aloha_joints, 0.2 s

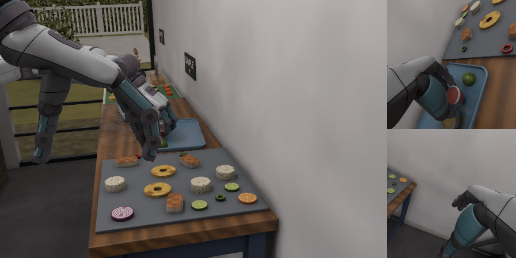R joints 114 72 -44 128 81 -99 49, 582 -329 312, 1 0 -100, 100 0 1, 119, tips 21 -14 152, 30 130 154, 6 130 155. L joints 104 88 -74 114 82 -50 -12, 661 494 57, 14 21 -97, -81 58 0, 43, tips 22 -26 153, 34 -90 154, 9 -88 155. Torso joints 369. Camera 679 -805 496, 7 94 -33, 100 -9 -3
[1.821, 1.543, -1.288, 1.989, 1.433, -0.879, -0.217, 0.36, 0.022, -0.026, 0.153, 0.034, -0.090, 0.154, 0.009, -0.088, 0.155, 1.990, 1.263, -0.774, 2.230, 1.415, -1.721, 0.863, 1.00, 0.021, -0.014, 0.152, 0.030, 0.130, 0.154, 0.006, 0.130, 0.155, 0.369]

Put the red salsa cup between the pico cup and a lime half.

[1.809, 1.545, -1.294, 1.989, 1.425, -0.863, -0.215, 0.24, 0.022, -0.030, 0.153, 0.033, -0.087, 0.154, 0.009, -0.086, 0.154, 1.990, 1.263, -0.774, 2.230, 1.415, -1.721, 0.863, 1.00, 0.021, -0.014, 0.152, 0.030, 0.130, 0.154, 0.006, 0.130, 0.155, 0.369]
